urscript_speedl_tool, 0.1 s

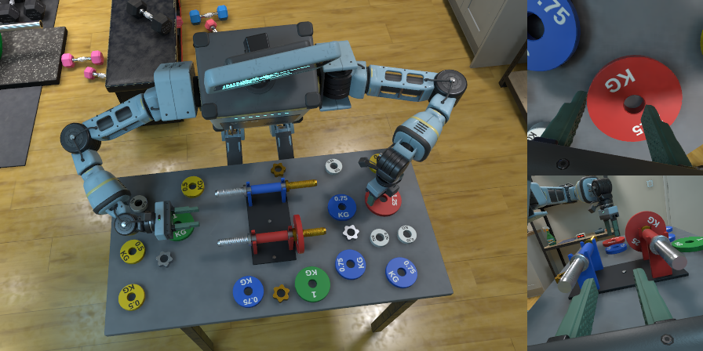R -244 1246 555, 99 0 11, 11 0 -99, 40. L 345 1296 645, 1 100 0, 79 -1 61, 60. Base. Camera 2151, -2 87 49, 100 2 0

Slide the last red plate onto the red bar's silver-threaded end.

speedl(in_tool([0.000, 0.000, 0.000, 0.00, 0.00, 0.00]), a=5) # right
rq_move(163) # right
speedl(in_tool([-0.015, -0.012, 0.098, 0.00, 0.00, 0.00]), a=5) # left
rq_move(116) # left
set_base([0.000, 0.000, 0.00])
